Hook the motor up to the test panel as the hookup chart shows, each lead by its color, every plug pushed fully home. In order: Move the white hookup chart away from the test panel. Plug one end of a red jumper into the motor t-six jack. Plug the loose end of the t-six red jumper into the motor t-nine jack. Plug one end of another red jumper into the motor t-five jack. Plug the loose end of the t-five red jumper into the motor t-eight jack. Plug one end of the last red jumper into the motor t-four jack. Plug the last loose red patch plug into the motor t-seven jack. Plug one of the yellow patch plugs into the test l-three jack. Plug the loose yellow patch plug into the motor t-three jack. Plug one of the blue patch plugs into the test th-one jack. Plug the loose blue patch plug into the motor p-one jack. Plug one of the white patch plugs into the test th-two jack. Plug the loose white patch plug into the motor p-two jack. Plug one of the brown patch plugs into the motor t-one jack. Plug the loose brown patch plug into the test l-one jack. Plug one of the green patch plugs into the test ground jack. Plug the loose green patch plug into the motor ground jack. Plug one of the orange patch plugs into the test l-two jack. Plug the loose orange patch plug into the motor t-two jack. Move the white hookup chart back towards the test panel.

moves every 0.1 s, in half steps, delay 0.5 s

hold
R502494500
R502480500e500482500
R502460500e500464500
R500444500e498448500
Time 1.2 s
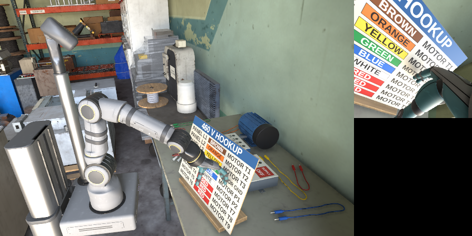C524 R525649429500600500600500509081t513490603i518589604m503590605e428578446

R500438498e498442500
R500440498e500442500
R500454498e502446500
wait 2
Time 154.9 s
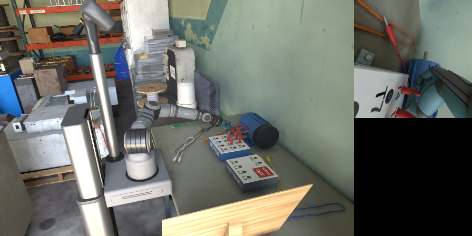C524 R577676570562567459559494580001t512530589i515548592m505538553e463623543

Rt500498500i500502500
Ri500503500
R502498498t500498500
R498496500t501491502i499509500m500499503
R490490507t502488501i499510499m500500505
R481478511t502491501i499508499m500500505
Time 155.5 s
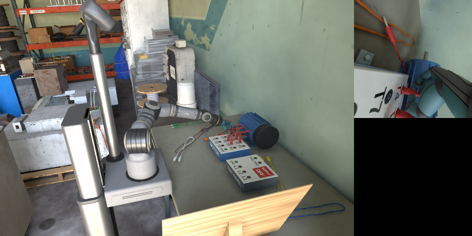C524 R577676570562567459559495581004t511527589i515550592m505538553e463622543

R473460518t501498500m500500505e468502504
R465438522502500504500t501501500m500499504e466486502
R465416526507498510500m500499504e472466498
R468394530513498523500
R474382534522496537500
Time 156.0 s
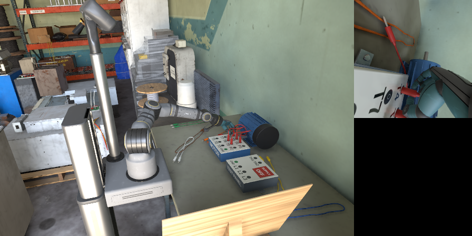C524 R577676571562567459559495580017t512518591i514559592m505537556e462622543

R480386543533494552500
R485406553540494562500
R487458559544492570500
R489514559546492574500
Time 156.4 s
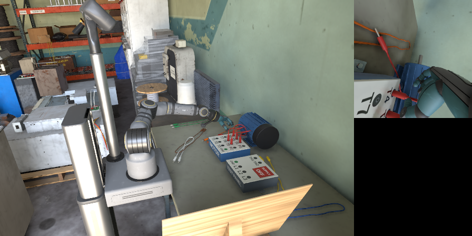C524 R572667574561569460559495581018t514518591i514561591m505536561e458618543

R493574548546492574500e613514472
R498614536544494574500
R501634524540494564500
R503636516533496552500
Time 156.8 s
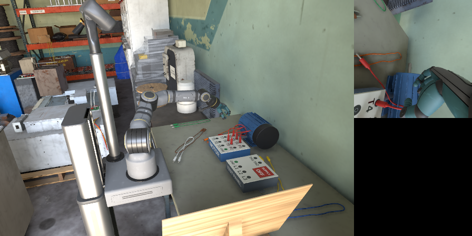C524 R568652582541587474558497581018t514518590i514561591m505536562e466605538

R502618508524498537500
R500598504515500523500
R500572500
R500550498
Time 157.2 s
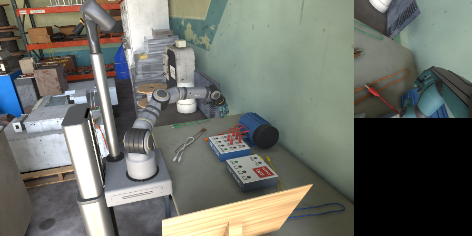C524 R566662590506600496556500583018t514518590i514561591m505536562e483609534

R500528498
R500514498502500500500
hold
hold
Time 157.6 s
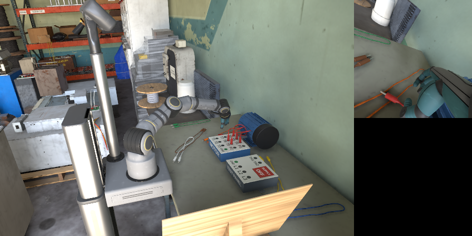C524 R565680592487599508555501584018t514518590i514561591m505536562e491617531

hold
hold
R498510500498494496500
R496522502493490490500
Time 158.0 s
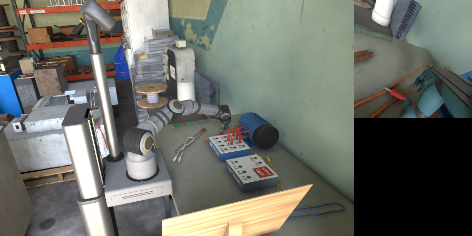C524 R565684592486599509555500584018t514518590i514561591m505536562e492618531

R494536504493488488500e494522508
R492542504493490488500e491524511
R492540502
R494532502498496494500
R496520500
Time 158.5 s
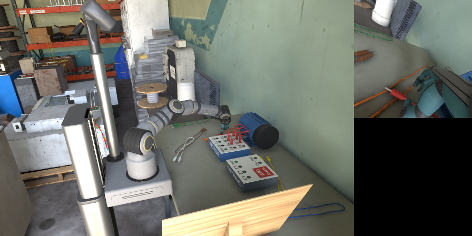C524 R565685592486599509554500584018t514518590i514561591m505536562e492619531

hold
hold
hold
hold
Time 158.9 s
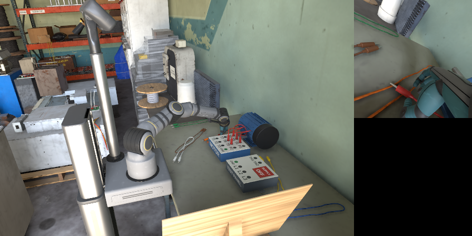C524 R564691593492600505549500587018t514518590i514561591m505536562e491622532

R500496498t500505500i500495500
R498494498
R498492498t501504500
Rt501502500i501495500
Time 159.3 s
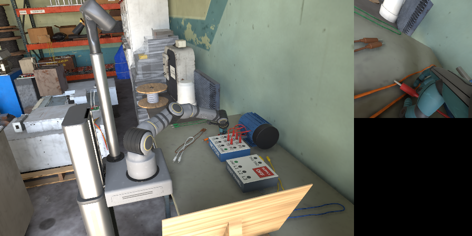C524 R564693593493600504549500587018t514518590i514561591m505536562e491623532

Rt501502500i501495500
Rt500502500
Rt500503500i500495500
Rt500503500i500495500
Rt500503500i500495500
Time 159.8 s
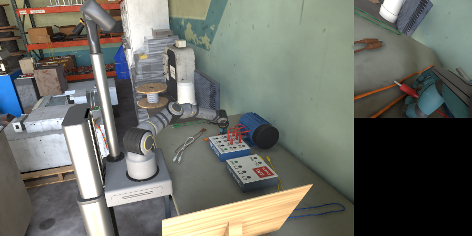C524 R563693593493600504549500587011t514522591i514556591m505536562e490622533

Rt500503500i501495500
Rt500500499i500499499
Rt500504497i501496497m500500499
Rt501507496i502493495m500500497
